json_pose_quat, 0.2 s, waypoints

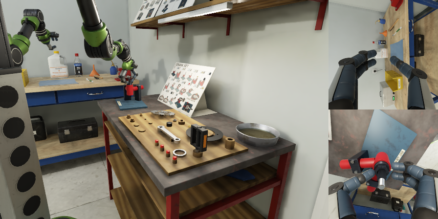R 666 -92 993, -1 0 -100, -93 36 1, 32, tips 0 -25 130, 12 24 131, -12 24 131. L 610 413 1241, 90 33 -30, -29 -10 -95, 30, tips 0 24 145, 12 -23 146, -12 -23 146. Base. Camera -504 -705 1223, 91 29 -30, 31 -95 1
{"right": {"position": [0.666, -0.092, 0.993], "rotation": [0.005, 0.567, -0.824, -0.003], "gripper": 0.032, "thumb": [0.000, -0.025, 0.130], "index": [0.012, 0.024, 0.131], "middle": [-0.012, 0.024, 0.131]}, "left": {"position": [0.610, 0.413, 1.241], "rotation": [0.484, -0.660, 0.465, -0.338], "gripper": 0.030, "thumb": [0.000, 0.024, 0.145], "index": [0.012, -0.023, 0.146], "middle": [-0.012, -0.023, 0.146]}, "base": [0.000, 0.000, 0.000]}

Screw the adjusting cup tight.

{"right": {"position": [0.668, -0.093, 0.993], "rotation": [-0.002, 0.709, -0.705, 0.000], "gripper": 0.023, "thumb": [0.000, -0.022, 0.130], "index": [0.012, 0.019, 0.131], "middle": [-0.012, 0.019, 0.131]}, "left": {"rotation": [0.484, -0.660, 0.465, -0.337]}}
